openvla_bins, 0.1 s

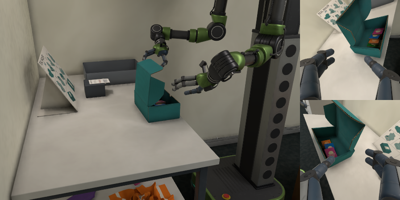R 14 -195 1499, -39 76 -52, -91 -42 8, 75, tips 0 -47 146, 12 45 146, -12 45 147. L 132 -43 1147, -78 28 56, 63 27 73, 73, tips 0 44 146, 12 -46 147, -12 -45 147. Base. Camera 1375, 0 -93 -38

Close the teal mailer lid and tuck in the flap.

124 125 126 120 143 116 152 128 128 128 128 128 128 128 128 128 124 125 127 146 121 115 124 128 127 128 128 130 128 128 129 128 128 128 128
